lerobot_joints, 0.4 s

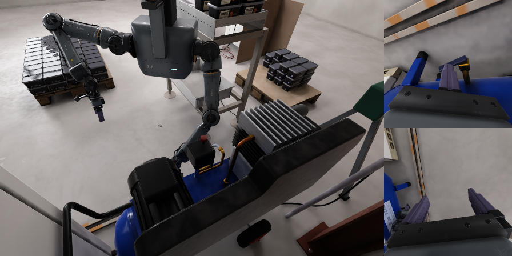R joints 12 105 -47 144 -48 -24 -7, 246 -389 562, 18 0 -98, -70 -70 -13, 94. L joints 30 14 -85 48 -6 -37 95, 472 132 189, 44 5 -90, -12 99 0, 0. Torso joints 92. Base. Camera 992 298 1367, -68 -9 -73, -16 99 3
{"right_j1.pos": 11.6, "right_j2.pos": 104.6, "right_j3.pos": -47.4, "right_j4.pos": 143.5, "right_j5.pos": -47.5, "right_j6.pos": -24.4, "right_j7.pos": -7.1, "right_grip.pos": 100, "left_j1.pos": 29.9, "left_j2.pos": 13.8, "left_j3.pos": -84.7, "left_j4.pos": 47.7, "left_j5.pos": -6.1, "left_j6.pos": -37.0, "left_j7.pos": 94.6, "left_grip.pos": 0, "t1.pos": 91.9, "forward.pos": 0.0, "left.pos": 0.0, "turn_left.pos": 0.0}

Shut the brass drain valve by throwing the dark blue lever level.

{"right_j1.pos": 11.6, "right_j2.pos": 104.7, "right_j3.pos": -47.5, "right_j4.pos": 143.5, "right_j5.pos": -47.4, "right_j6.pos": -24.4, "right_j7.pos": -7.2, "right_grip.pos": 100, "left_j1.pos": 29.9, "left_j2.pos": 9.5, "left_j3.pos": -85.4, "left_j4.pos": 39.7, "left_j5.pos": -5.3, "left_j6.pos": -33.2, "left_j7.pos": 94.4, "left_grip.pos": 1, "t1.pos": 91.8, "forward.pos": 0.0, "left.pos": 0.0, "turn_left.pos": 0.0}
